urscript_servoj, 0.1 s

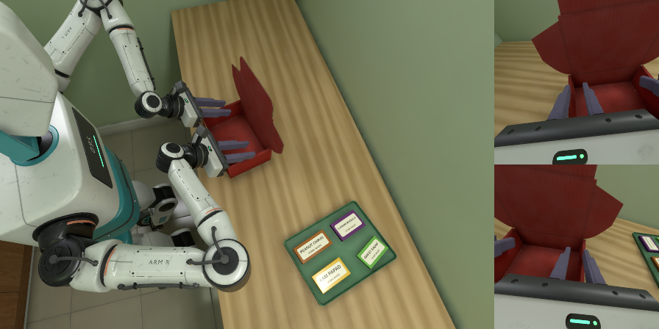R joints 93 33 -99 131 -148 92 101, 511 -97 959, 82 0 -57, 0 -100 0, 32. L joints 115 23 -121 129 -139 79 118, 515 83 961, 82 0 -57, 0 -100 0, 32. Torso joints 314. Base. Camera 353 -449 1685, 17 39 -91, 89 -46 -3
servoj([1.6178, 0.5767, -1.7361, 2.2846, -2.5812, 1.6085, 1.7594]) # right
rq_move(192) # right
servoj([2.0133, 0.4048, -2.1032, 2.2475, -2.4182, 1.3756, 2.0655]) # left
rq_move(192) # left
set_torso([0.314])
set_base([0.000, 0.000, 0.0000])

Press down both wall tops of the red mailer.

servoj([1.5931, 0.5535, -1.7535, 2.2689, -2.6127, 1.6126, 1.7763]) # right
servoj([1.9820, 0.3799, -2.1117, 2.2322, -2.4438, 1.3852, 2.0868]) # left
